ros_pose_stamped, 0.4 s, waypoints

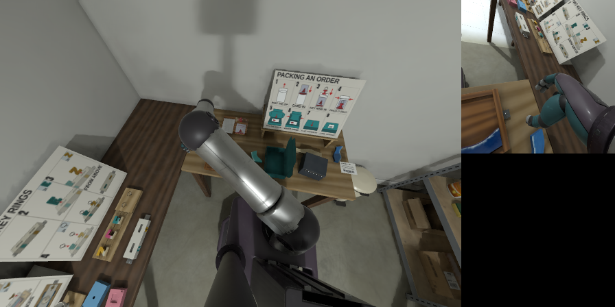R 395 435 917, 0 -1 -100, -71 71 0, 65, tips 15 7 124, 23 86 126, 6 86 126, -10 40 66, -21 39 60. Base. Camera 6 168 1632, 47 8 -88, 18 -98 0
pose: {position: {x: 0.3951, y: 0.4352, z: 0.9166}, orientation: {x: 0.382, y: -0.924, z: 0.004, w: 0.003}}
gripper: {position: 0.0645}
thumb: {thumb_x: 0.0153, thumb_y: 0.0067, thumb_z: 0.1245}
index: {index_x: 0.0234, index_y: 0.0863, index_z: 0.1257}
middle: {middle_x: 0.0063, middle_y: 0.0860, middle_z: 0.1256}
ring: {ring_x: -0.0095, ring_y: 0.0402, ring_z: 0.0656}
little: {little_x: -0.0214, little_y: 0.0388, little_z: 0.0598}
base: {forward: 0.0000, left: 0.0000, turn_left: 0.000}

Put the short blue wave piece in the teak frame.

pose: {position: {x: 0.4675, y: 0.4532, z: 0.9034}, orientation: {x: 0.089, y: -0.996, z: 0.004, w: 0.000}}
gripper: {position: 0.0648}
thumb: {thumb_x: 0.0152, thumb_y: 0.0070, thumb_z: 0.1245}
index: {index_x: 0.0234, index_y: 0.0865, index_z: 0.1257}
middle: {middle_x: 0.0063, middle_y: 0.0862, middle_z: 0.1256}
ring: {ring_x: -0.0096, ring_y: 0.0402, ring_z: 0.0652}
little: {little_x: -0.0213, little_y: 0.0388, little_z: 0.0598}
base: {forward: 0.0002, left: 0.0000, turn_left: 0.001}
